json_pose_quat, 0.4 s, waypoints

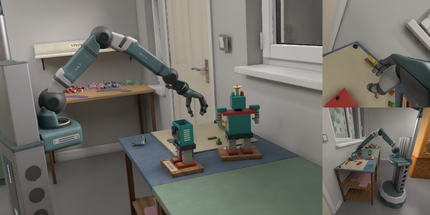R 693 -184 120, 7 0 -100, 94 -32 6, 34, tips 15 23 124, 24 71 125, 6 71 125. Base. Camera -445 -1525 557, 56 80 -22, 81 -58 -8
{"arm": {"position": [0.693, -0.184, 0.120], "rotation": [0.020, 0.813, 0.581, 0.026], "gripper": 0.034, "thumb": [0.015, 0.023, 0.124], "index": [0.024, 0.071, 0.125], "middle": [0.006, 0.071, 0.125]}, "base": [0.000, 0.000, 0.000]}

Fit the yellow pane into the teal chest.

{"arm": {"position": [0.834, -0.214, 0.119], "rotation": [0.024, 0.808, 0.588, 0.030], "thumb": [0.015, 0.022, 0.124]}, "base": [0.000, 0.000, -0.001]}
